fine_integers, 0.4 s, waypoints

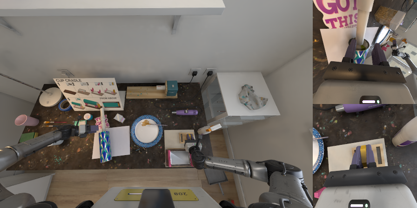R 267 -234 87, 77 1 -64, 2 -100 0, 11. L 321 445 89, 19 -71 -67, 18 -65 74, 43. Base. Head 0 69. Camera 216 0 865, 36 0 -93, 0 -100 0
26714,-23447,8713,-28375,-237,-13263,1135,32110,44472,8878,22916,3085,1329,4272,0,0,0,2,11991

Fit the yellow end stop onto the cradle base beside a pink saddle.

26529,-23686,11125,-28277,-221,-13354,31,32079,44491,8894,22929,3066,1349,4272,0,3,-1,-4,11990
